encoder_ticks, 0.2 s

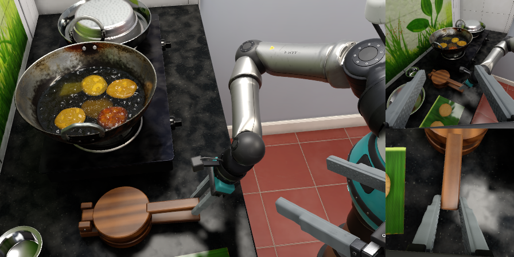R joints 59 49 -86 130 -146 85 85, 378 -121 64, 47 -2 -88, -4 -100 0, 28. L joints 65 86 -6 129 -49 66 4, 276 143 520, 50 -77 -39, -84 -55 1, 80. Torso joints 355. Camera 444 385 915, -8 -66 -75, -99 12 0
2716,2600,1070,3524,383,3016,3015,28,2786,3024,1978,3520,1496,2799,2089,80,355

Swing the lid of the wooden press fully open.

2766,2609,1118,3564,435,3062,3004,21,2785,3024,1977,3520,1495,2799,2089,80,355
